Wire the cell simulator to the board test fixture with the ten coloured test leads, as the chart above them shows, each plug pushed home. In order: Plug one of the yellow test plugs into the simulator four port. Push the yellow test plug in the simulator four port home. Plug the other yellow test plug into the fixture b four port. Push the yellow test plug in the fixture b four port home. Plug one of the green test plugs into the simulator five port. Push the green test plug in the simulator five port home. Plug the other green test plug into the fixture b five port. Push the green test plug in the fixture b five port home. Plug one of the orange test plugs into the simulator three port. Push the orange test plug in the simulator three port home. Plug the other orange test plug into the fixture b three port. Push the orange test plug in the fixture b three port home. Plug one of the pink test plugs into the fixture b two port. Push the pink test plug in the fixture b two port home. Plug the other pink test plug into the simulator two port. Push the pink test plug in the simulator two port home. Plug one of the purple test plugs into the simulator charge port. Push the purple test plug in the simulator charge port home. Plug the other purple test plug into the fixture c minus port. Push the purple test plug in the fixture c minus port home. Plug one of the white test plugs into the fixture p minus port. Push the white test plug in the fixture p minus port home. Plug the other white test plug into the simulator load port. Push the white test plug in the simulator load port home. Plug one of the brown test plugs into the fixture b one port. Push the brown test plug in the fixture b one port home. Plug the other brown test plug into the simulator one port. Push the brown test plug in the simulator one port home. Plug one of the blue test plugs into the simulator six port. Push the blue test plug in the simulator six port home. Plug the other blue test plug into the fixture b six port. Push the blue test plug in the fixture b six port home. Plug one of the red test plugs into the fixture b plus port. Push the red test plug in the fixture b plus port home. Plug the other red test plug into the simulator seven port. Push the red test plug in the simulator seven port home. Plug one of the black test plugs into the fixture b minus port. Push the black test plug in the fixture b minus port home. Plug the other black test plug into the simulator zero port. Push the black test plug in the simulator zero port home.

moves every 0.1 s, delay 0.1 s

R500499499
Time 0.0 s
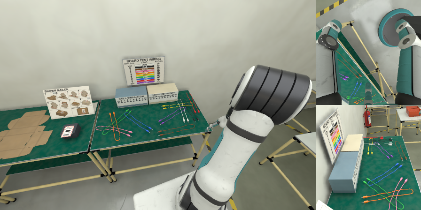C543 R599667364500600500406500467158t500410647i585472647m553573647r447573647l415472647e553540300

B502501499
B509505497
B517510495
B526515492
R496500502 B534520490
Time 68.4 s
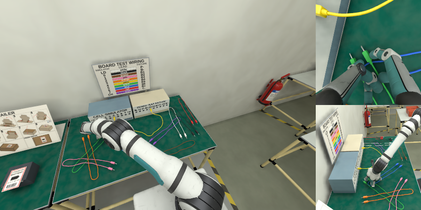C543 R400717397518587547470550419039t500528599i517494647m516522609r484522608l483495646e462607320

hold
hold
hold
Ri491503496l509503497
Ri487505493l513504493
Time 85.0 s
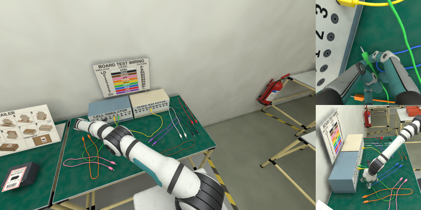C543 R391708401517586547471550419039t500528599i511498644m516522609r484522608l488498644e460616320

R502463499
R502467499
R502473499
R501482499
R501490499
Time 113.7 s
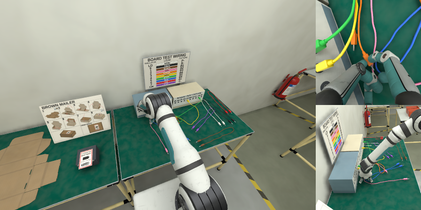C543 R493715440539586532423550460039t500528599i511498643m516522609r484522608l490497642e501595350

R479494476500505500500
R482496473500506500500
R483498471500507500500
R484499471500507500500
R486500474500506500500
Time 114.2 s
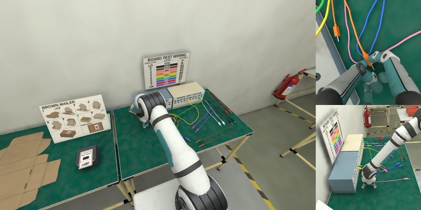C543 R483713426543586528419550468039t500528600i511499643m516522609r484522608l490498642e494590344

R489502479500505500500
R493505486
R497507493
R500506497499501501500
R500503499
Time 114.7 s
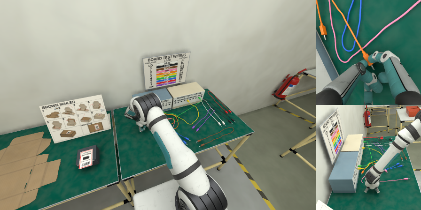C543 R478716418544586525418550473039t500528600i511498644m516522609r484522608l491497642e490590342

hold
R501502499500500500500l510504493
hold
R501501499
Ri505498500l494498500
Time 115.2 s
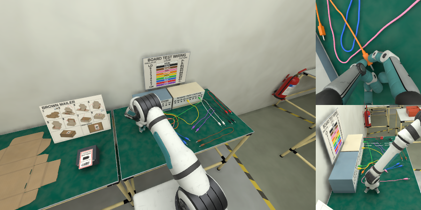C543 R478716418544586525417550474039t500528599i511497644m516522609r484522608l491496642e489590342

Ri506498500
hold
R501499500i506498500l494498500
Ri504499501l495499502
Ri501499502l498500503
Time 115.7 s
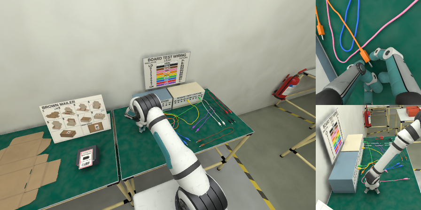C543 R478717418544586525417550474039t500528600i518494643m516522609r484522608l483493642e490590342

Ri499500502l502502502
Ri498500502l502502501
Ri499500501l500501502
hold
hold
R501497499
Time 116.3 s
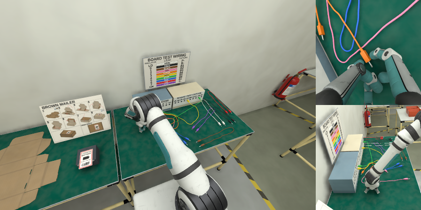C543 R478717418544586525417550474039t500528599i517494646m516522609r484522608l482495646e490590342

R501493499
R501484499
R502476499
R503471499501504501500
R506472498501510503500
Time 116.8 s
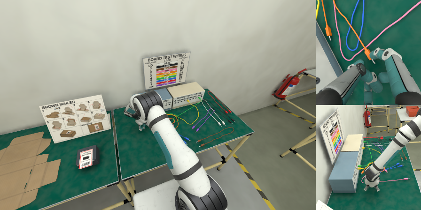C543 R478708417544586524416549476039t500528600i517494646m516522609r484522608l482495646e491584340

R510480496502521507500
R514491493503532511500
R515501491504541513500
R514506491503546513500
R512507491502549512500
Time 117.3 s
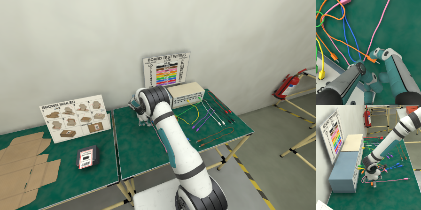C543 R484704413535594504412532534039t500528599i517494646m516522609r484522608l482495646e498580342

R510506493502549511500
R507504494501549510500
R505503496500549510500
R504501499498549509500
R502499501497549509500
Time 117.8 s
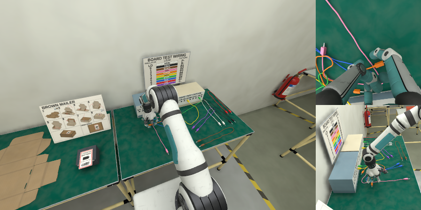C543 R486707410513598484464519591039t500528600i517494646m516522609r484522608l482495646e506581346

R501497503495548508500
R501495505493548508500
R500494508492548508500
R500492511491547508500
R501490514489545508500
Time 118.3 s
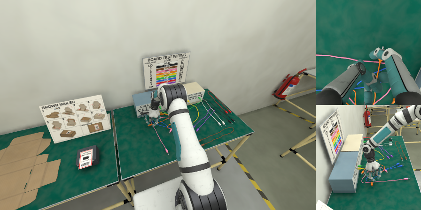C543 R485705413479595476547531583039t500528599i517494646m516522609r484522608l482495646e515583349

R502490515488542508500
R501496513490533507500
R501505509493523505500
R501513504496513503500
R501517501
